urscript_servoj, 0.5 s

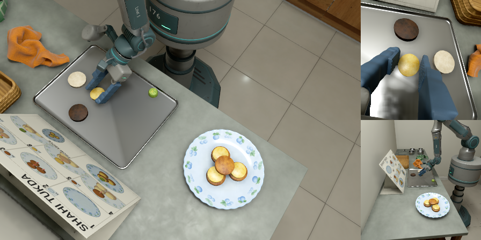R joints -13 53 136 -149 51 -1, 509 11 845, 64 -26 -73, -29 -95 9, 43. Torso joints 262. Camera 761 487 1745, -36 -19 -91, -63 77 8
servoj([-0.2335, 0.9214, 2.3791, -2.5996, 0.8953, -0.0164])
rq_move(133)
set_torso([0.262])

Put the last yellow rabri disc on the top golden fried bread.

servoj([-0.2324, 0.8391, 2.4108, -2.5776, 0.8515, -0.0518])
rq_move(144)
